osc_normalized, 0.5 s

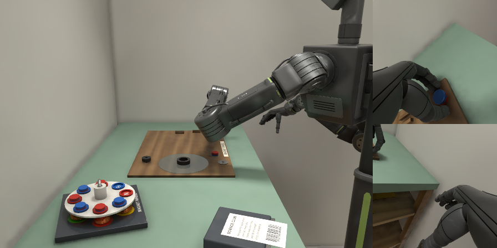R 431 -147 13, 20 29 -93, 98 -5 20, 81, tips 13 -10 103, 18 89 104, 3 90 105, -11 90 102, -24 88 86. L 536 92 25, 0 0 -100, -81 58 0, 34, tips 13 -16 104, 20 -62 105, 5 -63 105, -8 -34 55, -18 -33 50. Base. Camera -411 1044 430, 75 -61 -27, -63 -77 -1

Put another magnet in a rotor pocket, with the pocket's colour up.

[0.000, 0.000, 0.000, 0.000, 0.000, 0.000, -1.00, 0.000, 0.000, 0.000, 0.000, 0.000, 0.000, 0.000, 0.000, 0.000, 0.000, 0.000, 0.000, 0.000, 0.000, 0.000, 0.000, 0.002, -0.003, 0.000, 0.000, 0.000, 0.40, -0.001, -0.034, 0.000, 0.000, 0.032, 0.000, 0.000, 0.031, 0.000, 0.000, 0.000, 0.000, 0.000, 0.000, 0.000, 0.000, 0.000, 0.000]
